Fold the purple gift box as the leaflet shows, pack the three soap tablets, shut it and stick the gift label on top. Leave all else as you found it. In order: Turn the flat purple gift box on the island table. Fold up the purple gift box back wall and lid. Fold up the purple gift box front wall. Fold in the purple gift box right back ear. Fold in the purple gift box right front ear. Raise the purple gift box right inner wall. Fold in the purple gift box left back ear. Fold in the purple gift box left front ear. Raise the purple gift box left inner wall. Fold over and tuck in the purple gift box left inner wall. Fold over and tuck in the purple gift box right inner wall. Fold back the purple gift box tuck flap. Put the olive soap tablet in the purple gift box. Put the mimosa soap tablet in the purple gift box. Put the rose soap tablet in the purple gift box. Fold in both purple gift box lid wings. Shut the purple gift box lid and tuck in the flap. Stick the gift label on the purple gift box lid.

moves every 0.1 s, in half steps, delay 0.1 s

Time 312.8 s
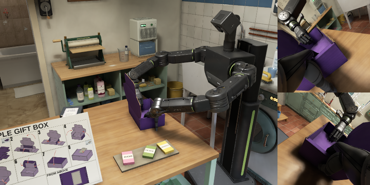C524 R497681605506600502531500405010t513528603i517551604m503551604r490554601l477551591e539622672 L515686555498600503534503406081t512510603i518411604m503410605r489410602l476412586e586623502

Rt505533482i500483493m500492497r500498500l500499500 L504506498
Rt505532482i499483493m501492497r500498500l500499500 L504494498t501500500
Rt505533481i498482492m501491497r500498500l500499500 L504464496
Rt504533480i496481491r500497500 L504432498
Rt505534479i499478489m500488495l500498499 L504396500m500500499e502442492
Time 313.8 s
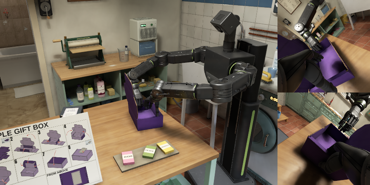C524 R497681604507600502531500405003t513533603i517549605m502548604r490549601l477548591e539622672 L516661556497600502541503409081t513510603i518411604m503411605r489410602l476412586e589610499

L520458561523436523500
L522474565527438523500
L524482567527440523500e512476494
L525486569527442523500e500524496
L521488573527440521500e484566501
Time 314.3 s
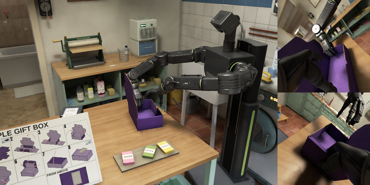C524 R497681604507600502531500405003t513533603i517549605m502548604r490549600l477548591e539622672 L518654568479597511572523434081t513510603i518411604m503411605r489410602l476412586e595599495

R502502500 L509490582527438519500e457582524
Rt504534479m503488493r500499500 L492496598526438511500e426576557
L472508619522444499500e398560598
L457522634519452487500e387548628
L451532640515458481500e393534642
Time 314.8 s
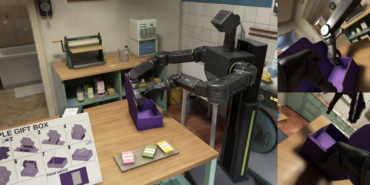C524 R497681604506600502531500405003t514533603i517548605m506548604r490549601l477548591e539622672 L517654589469594516590535474081t513510603i518411604m503411605r489410602l476412586e581613506

L455532628513466478500
L469522593509476484500
L484512555504486490500
hold
hold
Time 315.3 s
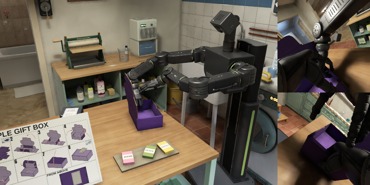C524 R497681604507600502531500405003t514533603i517549605m506548604r490549601l477548591e539622672 L511659606476596516596526491081t513510603i518411604m503411605r489410602l476412586e569617525

hold
Rt503533480m498487493r500498500 L500502500m501499500
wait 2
Rr501497499
Lt507500501i501497499m500498500
Lt533475500i502487494m500490498r500496499
Rm498486492 Lt549448488i503480488m500479495r499488496l498496498
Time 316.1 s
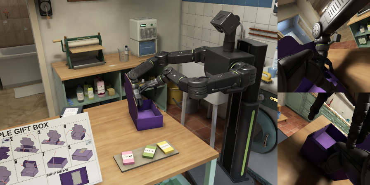C524 R497681604507600501531499405003t514533603i517548605m507548604r490548601l477548591e539622672 L511659606476596517596526491081t525506604i518406602m503410605r489409602l476412586e569617525

Lt540427471i504476483m501469488r498481491l495493495
Lt504426461i503480483m501474486r497478486l492487489
Rm504489494 Lt484449470l493488488
Lt486477485i502489489m500493493r498492493l495490489
Lt492494497i500497497m500499499
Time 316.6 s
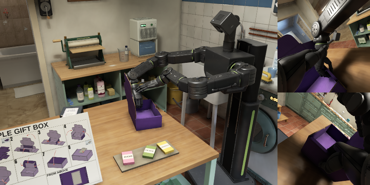C524 R497681604507600502531499405003t513532603i517548605m504548604r490547601l477548591e539622672 L511660606477596516596525491022t552417564i520387590m504376590r486384587l468399574e569617526

Rm500487492 Lt497506505i497517511m499520512r500511508l499500500
Lt492518510i495545518m499565510r502546515l502524515
Lt484530508i496566513m501580483r505576493l510558510
Lt474537499i498555503m502561461r505567461l514566481
Lt478528495m503526464r503536459l510544465
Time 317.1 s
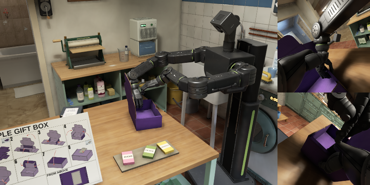C524 R497681604507600502531500405003t514532603i517548605m506547603r490547601l477548591e539622672 L510659606476596516596526491000t538438574i515441608m503451589r490448593l474440587e569617525

Lt485518494i500510498l506514472
Lt494507497r501501494l503501490
Rt502532481i499480490m498486492 Li500502499m500500498r500500495l501500496
Rt501528486i500483493m498488493 L500508498500504500500t499501500r500499496l500500497
Rt500524489i499486494m499489494r500499500l500501501 L496524494500512500500t499501499l500499497
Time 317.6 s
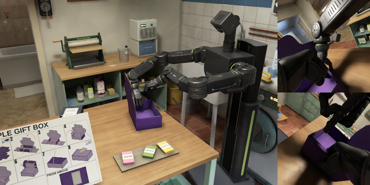C524 R497681604507600502531500405003t514532603i518548605m504547603r490547601l477548591e539622672 L510659607476596516596526491000t520462568i515459605m506463563r492467557l482468552e569617525

R502502500t499521491m500491495 L492538492500516500500i500499500
Rt500519492 L492544492500516500500t499500500i500499500
Rt500518492i501488495l500499500 L496542494t499500500i500499500
Rt499517493i501489496m499492496 L500532498
L500524500i500499500
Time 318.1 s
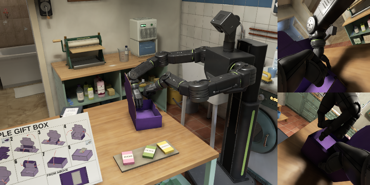C524 R497681604507600502531500405004t513531604i516548605m505547603r490547601l477549592e539622672 L509666605478596518595525483000t518463568i515462604m505463562r492466555l481467550e570621524

Ri501490496l500499500 L500518500502502500500i500499500e502508498
R502504500m500493496 L500516500i499500500e500504502
Ri500491497 L502518498i499497501
Rt500516494i499492497l500499500 L502524498500500500500i499496501
Rm501494497 L502528498i500498501
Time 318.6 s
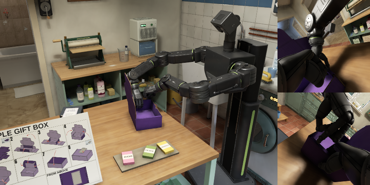C524 R497681604506600502531500405004t513531604i519548605m503547603r490547601l477547592e539622672 L509668606477595519595526482000t518463568i515462604m505463562r492466555l481467550e571622523

L502530500i499497501
L500528500i500498501
L500528500i499497501
Li499497501
hold
Li499496501
Rt500510497i500494498m500495498 L500522500
Rt500502499i500499499m500499499r500499500 L500502500
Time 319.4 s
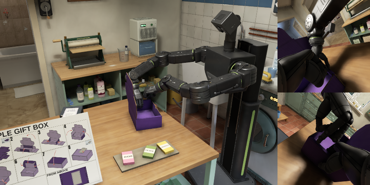C524 R497681604506600502531500405004t513531604i518549605m504548604r490547601l477547592e539622671 L509669605476595520595527482000t518463568i515462604m505463562r492466555l481467550e571623523

Rt500499500i500501500m500501500r500501500l500501500 L500480498i499494502
R500504500t500499500i500502500m500502500r500502500l500502500 L502460496498500498500
Rt500499500i500502500m500502500r500503500l500503500 L505442484498502502500
R504504500500502502500t500498500i500502500m500503500r500503500l500503500 L513436460496506508500i500501500e517460461
R506506500498506504500t500493500i500506500m500506500r500508500l500509500 L521440431494510512500e534462435
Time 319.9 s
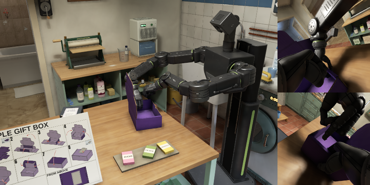C524 R497682604507600502531500405009t513529604i518551605m504550604r490549601l477549592e539623672 L509663604477596519595526482000t518463568i514457605m505463562r492466555l481467550e571620522

R506512498498508508500m500507501l500510500 L526444399493514516500e558462406
R506514498498510508500m500505501r499506501 L531448377491516520500e576466389
R506516498498510510500t500497500 L533448365491518522500i500501500
R506516498498510510500 L533442361491516520500
R504518500498510510500 L531432365497510514500
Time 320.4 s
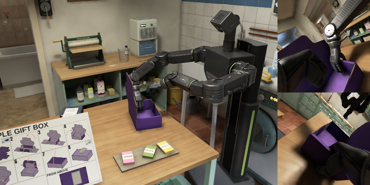C524 R497685604502600501526500403022t513522604i518557605m504557605r489557602l477559592e540623675 L514652584467593517589536471000t518463568i514459605m505463562r492466555l481467550e582613505

R504518500498510510500 L527422373502502508500e605456422
R504516500498510508500 L520414385508494502500e598454436
R502520502498510508500i499502501 L516418401510490498500e584458453
L509438428510490496500e557472472
R500520504 L504462458e533484485
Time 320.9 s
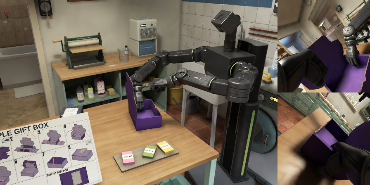C524 R498686603496600498519499402022t513521604i518554604m504557605r489558602l477559592e541623678 L518637560463591519587541473000t518463568i515461604m505463562r492466555l481467550e602605489

R498520504502502502500i499505502 L499482480504496498500e514492495
Ri499506502 L496494494
Ri499507502
Ri499508502
Ri500509502
hold
Ri500510503
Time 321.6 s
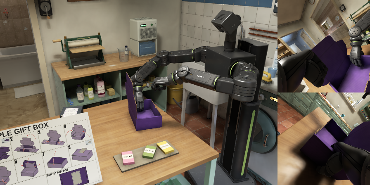C524 R498686603495600498518498402022t513521604i518554604m504557605r489558602l477559592e541624679 L519634556463591520588541476000t518463568i515461604m505463562r492466555l481467550e607603487

R498520504i499510503m499501501
Ri499511503 L496502502
Ri499512503
hold
Ri499513502 L496500502
Ri499514502m501500500
hold
Ri499515502
Lt500500501i500497501
Ri499515502 Lt499501513i499486503m499500507r500501503l500501501
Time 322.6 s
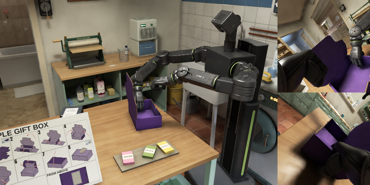C524 R498686604495600497518498402023t513521604i518555605m504558605r489558602l477559592e541624679 L518634557463591520588541476000t518463568i515461604m505463562r492466555l481467550e606603487

Ri499516502m500499500 Lt497514531i500474504m498490528r500501518l500502510
Lt495537534i501459500m498466540r498481541l499493531
Ri499517503 Lt496542522i503467498m499454532r497451542l495467539
L498502500t498534506i503475496m500459515r498449526l494449525
Ri499518502 Lm500476503r500466506l497455506
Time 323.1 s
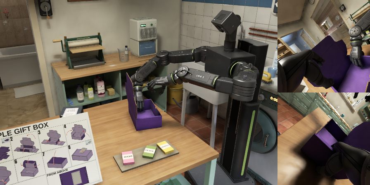C524 R498686604495600497518498402022t513521604i517555606m504557605r489558602l477559592e541623679 L518634557463591520588541476070t513503605i516419607m503421605r489427604l477439592e606603487

Lt500507499r501484498l500477496
Lt500503499i501496499m500496499r500492499l501491496
Ri500519501 Ll500496498
L496490502502498498500t500491501i500505501m500504500r500506500l500515504
L490466506504496494500t500485501i500511501m500510500r500512500l500520505
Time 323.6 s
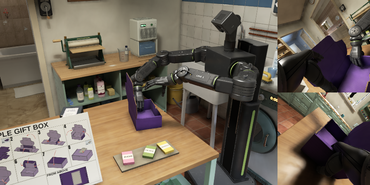C524 R498686604495600497518498402023t513521604i518556605m504557605r489558602l477559592e541624679 L518634557463591520588541476081t513510603i518411604m503411605r489410602l477415587e606603487

Ri499519501 L484442511510484490500t500484501i500513501m500512500r500511500l500505503
L477426517515466487500t500487500i500511500m500512500r500511500l500500501
L473418523517448483500t500487500i500510500m500512500r500511500l500504500e450442544
Ri499520502m500501500 L469416525519436481500t500487500i500510500m500512500r500511500l501511500e440432558
L451420520517438481500t500495500i500511500m500512500r500512500l500508499
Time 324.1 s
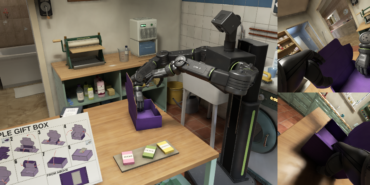C524 R498686604495600497518498402023t513521604i518556604m504557605r489558602l477559592e541624679 L514620560467592521594533500042t513486605i518432606m503431605r489431602l477434593e599595493

Rm499501500 L422432509513450484500t500497500i500507500m500510500r500505500l500502499
L392450494508470490500t500498500i500506500m500505500r500506500l500503500
L369468481504488494500m500503500
L377484477502500498500t500498499i500504499
Ri499520501 L415494481t500488497i500508498m500505499
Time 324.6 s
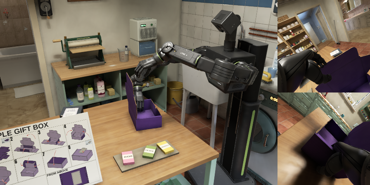C524 R498686604495600497518498402024t513521604i518557605m503558605r489558602l477559592e541623679 L498610561471594520594525522029t513482605i517441606m503440605r489440603l477438592e588589504

Rm501500500 Lt500499500i500500499m500501500
Li500498501
Li500496501
L496502496m500499500
Ri499520502 Le504494500
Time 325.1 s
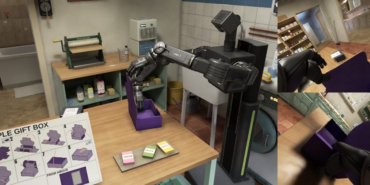C524 R498686604495600497518498402024t513521604i518557605m504558605r489558602l477559592e541623679 L490610559471593520594525521025t513480604i518441605m503442605r489441602l477439592e583590509

hold
hold
Ri499520501
L498504498500500500500
L494516500
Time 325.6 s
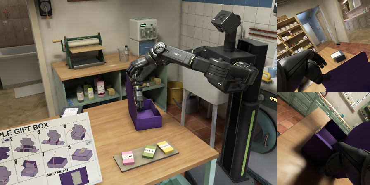C524 R498686604495600497518498402023t513521604i518557606m504558605r489558602l477559592e541624679 L490610559470593520594526521026t513480604i518441605m503441605r489441602l477439592e584589509

L490530504
L486542507
Ri499521501 L484548507
L484550509
L484550507
